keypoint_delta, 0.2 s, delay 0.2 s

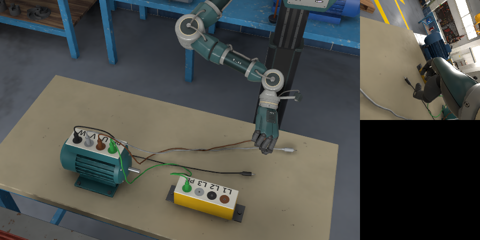R 265 1062 826, -32 93 -18, 12 -15 -98, 14, tips 17 26 107, 17 67 108, 7 44 74, -10 40 66, -22 40 59. Base. Camera 1163, 0 75 67, 100 0 0

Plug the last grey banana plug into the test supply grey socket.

R528516523569514523560518522t500500500m500500500r500500500l500500500 B500500500
